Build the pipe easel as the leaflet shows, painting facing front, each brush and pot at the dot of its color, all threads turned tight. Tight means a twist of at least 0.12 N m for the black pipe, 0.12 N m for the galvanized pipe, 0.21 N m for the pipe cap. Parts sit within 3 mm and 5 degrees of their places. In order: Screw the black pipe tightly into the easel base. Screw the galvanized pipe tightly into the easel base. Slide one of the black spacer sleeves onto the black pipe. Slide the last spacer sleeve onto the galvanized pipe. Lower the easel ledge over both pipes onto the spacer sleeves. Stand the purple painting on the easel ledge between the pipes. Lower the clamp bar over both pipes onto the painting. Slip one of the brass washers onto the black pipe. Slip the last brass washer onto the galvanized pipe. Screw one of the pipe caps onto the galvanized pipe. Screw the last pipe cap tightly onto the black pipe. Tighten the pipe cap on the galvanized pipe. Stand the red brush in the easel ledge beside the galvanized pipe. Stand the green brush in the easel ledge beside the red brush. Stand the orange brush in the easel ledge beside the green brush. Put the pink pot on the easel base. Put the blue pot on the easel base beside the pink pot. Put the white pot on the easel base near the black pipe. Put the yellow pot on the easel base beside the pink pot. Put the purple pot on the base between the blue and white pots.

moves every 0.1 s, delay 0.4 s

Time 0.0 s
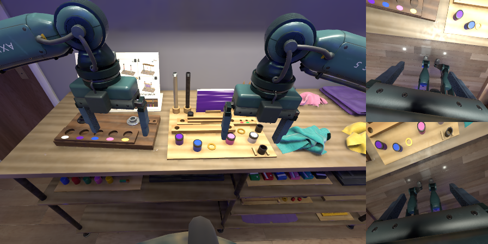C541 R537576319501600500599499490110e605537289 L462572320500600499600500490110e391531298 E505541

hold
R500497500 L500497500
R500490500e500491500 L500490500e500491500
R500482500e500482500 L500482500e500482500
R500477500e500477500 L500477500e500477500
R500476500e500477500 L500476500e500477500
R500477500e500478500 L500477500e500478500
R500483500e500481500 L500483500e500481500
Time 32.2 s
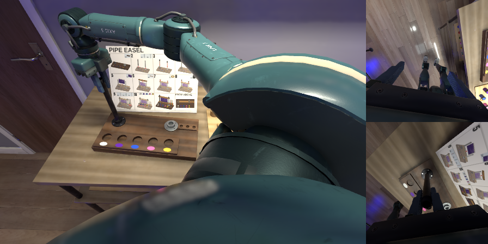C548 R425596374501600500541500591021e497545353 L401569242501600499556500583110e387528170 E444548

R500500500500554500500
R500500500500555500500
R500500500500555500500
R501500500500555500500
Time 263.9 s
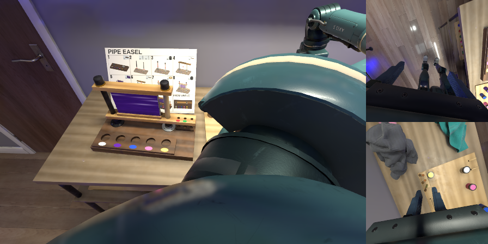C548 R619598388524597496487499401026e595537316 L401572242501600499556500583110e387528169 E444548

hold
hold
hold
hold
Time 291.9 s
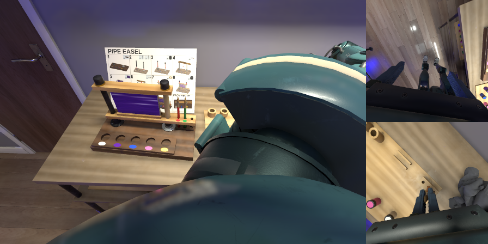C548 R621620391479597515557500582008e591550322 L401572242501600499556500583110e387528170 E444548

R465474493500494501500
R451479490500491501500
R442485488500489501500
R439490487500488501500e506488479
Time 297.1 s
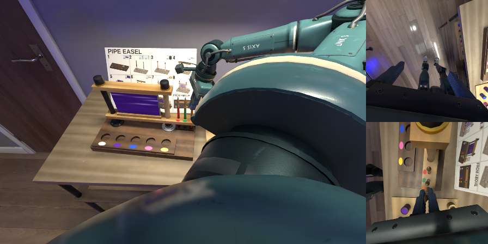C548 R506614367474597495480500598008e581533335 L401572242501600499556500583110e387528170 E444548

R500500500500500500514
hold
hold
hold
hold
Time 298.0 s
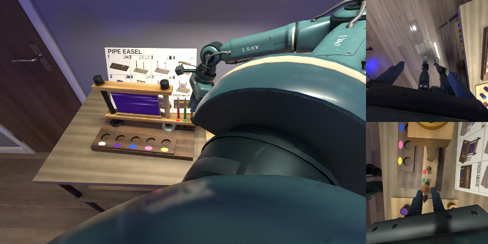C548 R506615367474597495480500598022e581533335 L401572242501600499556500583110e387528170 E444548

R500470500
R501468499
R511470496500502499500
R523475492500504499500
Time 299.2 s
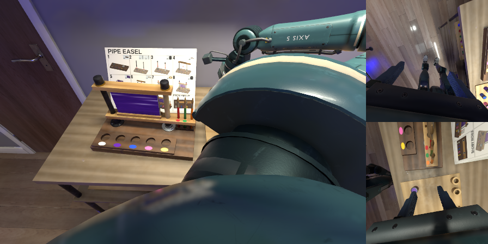C548 R531602358480598500500500600052e595525312 L401572242501600499556500583110e387528170 E444548

R554526480498516494500e495478488
R552525481498515495500e487469506
R550525481498514495500e485473516
R547525482498512496500e487484522
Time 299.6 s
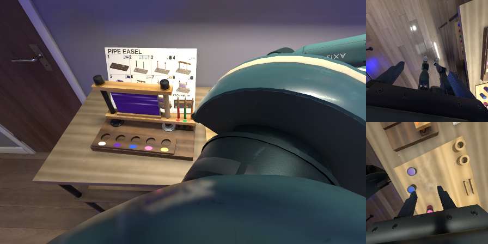C548 R556613349489599502525501597052e598519296 L401572242501600499556500583110e387528170 E444548

R538523486499508497500e491494523
R529521490499506497500e494500522
R517516494499504498500e497505516
R509511497e499506509
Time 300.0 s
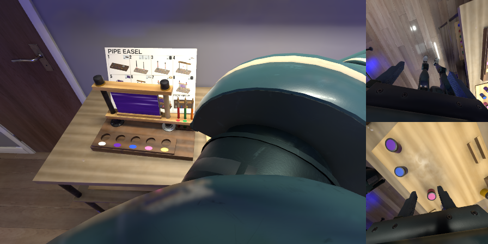C548 R579625340497600501545501589052e594509296 L401572242501600499556500583110e387528170 E444548

R503506499e500504504
hold
R500500500
hold
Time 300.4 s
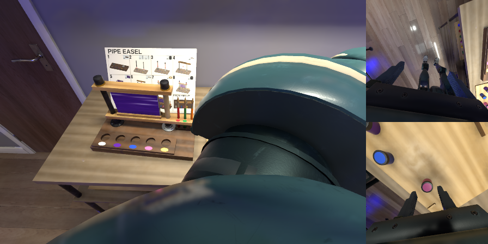C548 R589633336500600499552501585052e592509304 L401572242501600499556500583110e387528169 E444548

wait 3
R499509499
R499518499
R499523499
R500524500
R500519500
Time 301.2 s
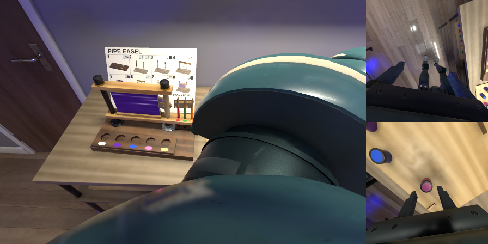C548 R590634336500600499552501585052e592509305 L401572242501600499556500583110e387528170 E444548

R500512500e499509509
Re500504504
hold
R500500500
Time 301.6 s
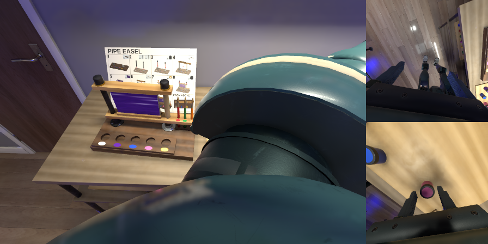C548 R590643335500600499552501585052e591516313 L401572242501600499556500583110e387528170 E444548

hold
R500500500500500500460
R500500500500500500460
R500500500500500500460
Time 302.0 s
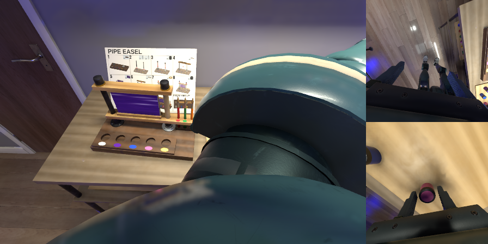C548 R590647335500600499552501585052e591518315 L401572242501600499556500583110e387528170 E444548

R500500500500500500461
hold
hold
hold
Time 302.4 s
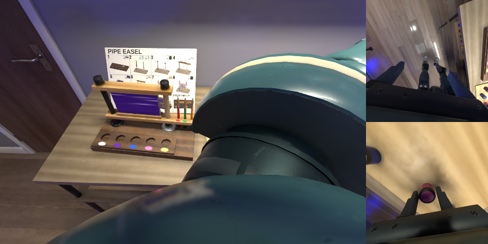C548 R590647335500600499552501585039e591518315 L401572242501600499556500583110e387528170 E444548

hold
R499488500500497500500
R496477500500490500500e502483482
R483474501500475500500e498480486
R469476503500461500500e493481496
R463483504500455500500e491486504
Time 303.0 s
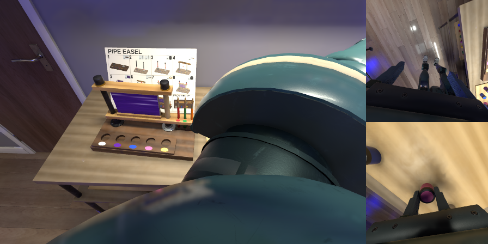C548 R589646335500600499551501586035e591518315 L401572242501600499556500583110e387528169 E444548

R462489504500452501500e492492508
R464494503500452501500e493497510
R466496503500453500500
R467496503500453500500
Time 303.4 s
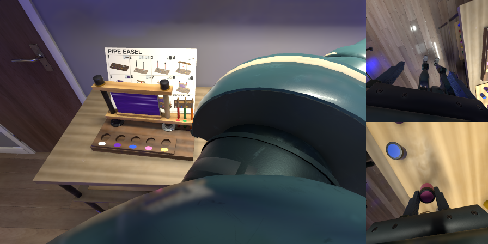C548 R580635336500600499510501600035e590510311 L401572242500600499556500583110e387528170 E444548

R468497503500454501500
R468498503500453501500
R467498503500452500500
R468498503500453500500
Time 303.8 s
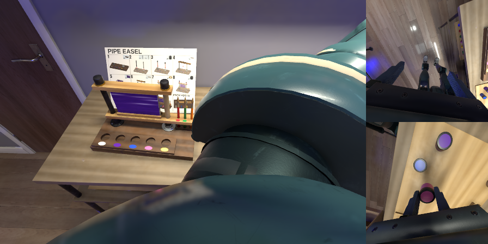C548 R564632338500600499440501580035e586508315 L401572242500600499556500583110e387528170 E444548

R467499503500453501500
R466499503500453501500
R466499503500453501500
R464499503500453501500
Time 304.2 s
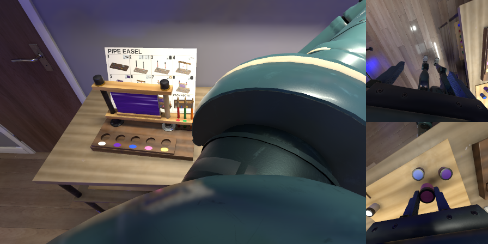C548 R550631339500600499402500521035e582509322 L401572242500600499556500583110e387528170 E444548

R461500504501454500500
R455500504501455500500
R450500505500460500500
R444501506500475500500
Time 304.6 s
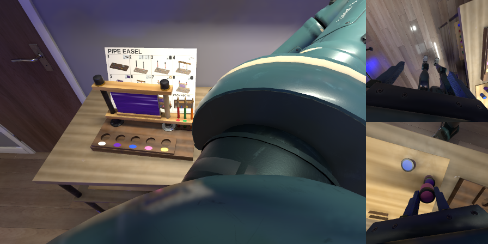C548 R535631340499600499413499450035e578512330 L401572242500600499556500583110e387528170 E444548

R439501506500491501500
R437501506
R437502506
R440502506e457555514
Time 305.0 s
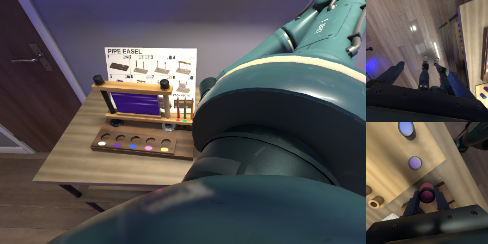C548 R514630343500600500459500409035e573525340 L401572242500600499556500583110e387528170 E444548

R444503505e453544510
R451504504e457534506
R463505503500500500500e465525502
R475505502e476515501
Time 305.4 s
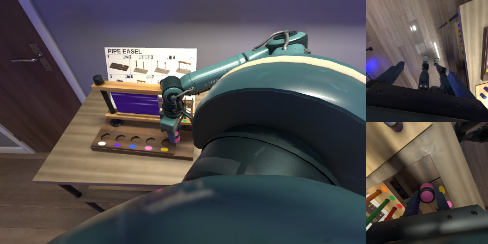C548 R486631345499600499462499407035e562551349 L401572242500600499556500583110e387528170 E444548

R485505501
R494504500
hold
hold
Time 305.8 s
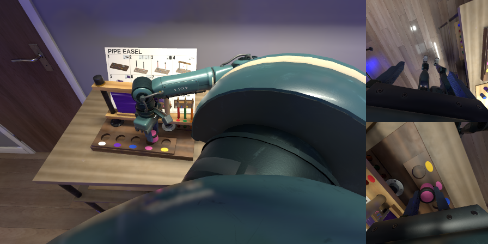C548 R467633346500600499463499407035e543567352 L401572242500600499556500583110e387528170 E444548

hold
R500500500
hold
hold
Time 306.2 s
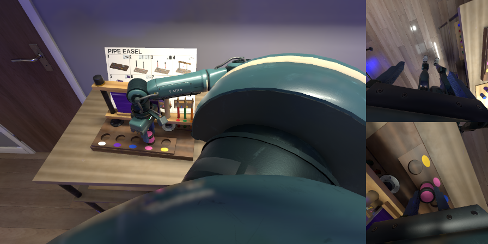C548 R464634347500600500463500407035e540570352 L401572242501600499556500583110e387528170 E444548

R500501500
R500503501
R500504501500499499500
R500505501
R500505500501500500500
R500505500
R500505500
R500505500
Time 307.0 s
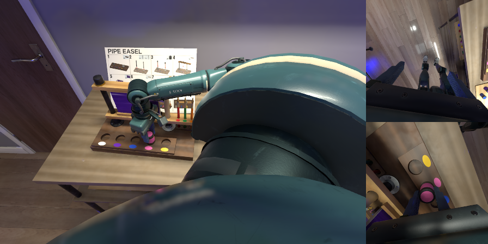C548 R464635347500600500463500407035e539570352 L401572242501600499556500583110e387528170 E444548

R500505500
R500504500
R500504500
R500504500
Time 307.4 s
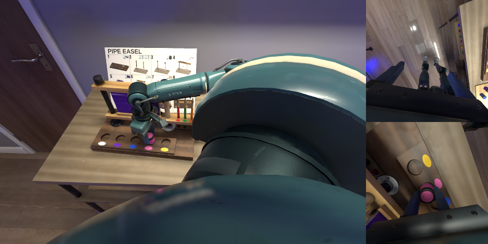C548 R464637347500600500463500407035e539571352 L401572242501600499556500583110e387528170 E444548

R500504500
hold
hold
R500500500
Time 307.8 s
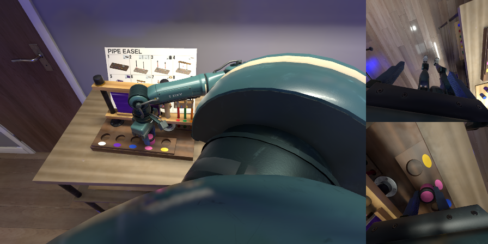C548 R464639347500600500463500407035e539572352 L401572242501600499556500583110e387528170 E444548

hold
hold
hold
R500501500500500500515
hold
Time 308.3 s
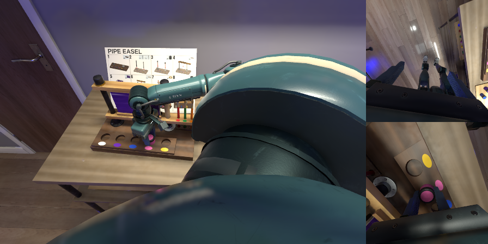C548 R464640347500600500463500407035e539572352 L401572242501600499556500583110e387528170 E444548

hold
hold
hold
hold
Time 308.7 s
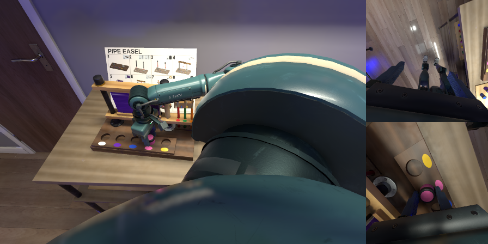C548 R464640347500600500463500407046e539572352 L401572242501600499556500583110e387528170 E444548

R500490500
R502479500
R511472498
R524471495
R540479492
R553490489
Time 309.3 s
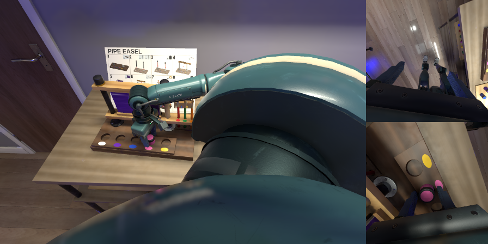C548 R464638347500600500463500407050e539571352 L401572242501600499556500583110e387528169 E444548

R558496488
R558498488500501500500
R557499488500511499500
R558500488499522499500
